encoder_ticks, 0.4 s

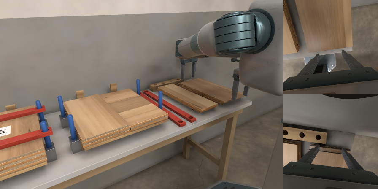R joints 78 23 -89 62 -98 82 -143, 752 -194 60, 0 0 -100, 4 -100 0, 95. L joints 75 -16 -100 103 -106 88 123, 320 -213 60, 0 0 -100, 5 -100 0, 96. Torso joints 680. Base. Camera -336 769 524, 82 -42 -39, -47 -88 -2
2941,2312,1035,2755,932,2976,420,95,2896,1871,909,3223,842,3048,3449,96,680,0,0,2048

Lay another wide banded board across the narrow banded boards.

2926,2314,1031,2759,925,2961,424,95,2882,1872,893,3207,826,3035,3439,96,680,0,0,2048
